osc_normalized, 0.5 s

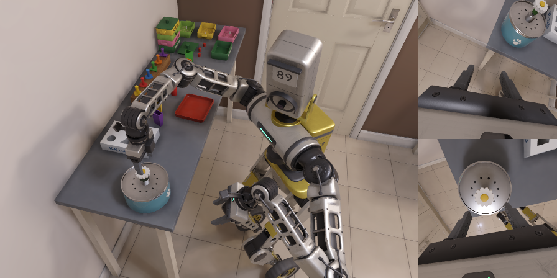R 531 -101 198, -1 1 -100, -65 -76 0, 74. L 377 153 150, 52 -37 -77, -49 -87 9, 58. Base. Camera 613 613 1044, -28 -62 -73, -91 42 0

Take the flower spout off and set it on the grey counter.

[0.097, -0.041, -0.048, -0.001, 0.007, -0.066, -0.35, 0.349, -0.680, 0.014, -0.111, -0.286, -0.193, -0.06, 0.000, 0.000, 0.000]
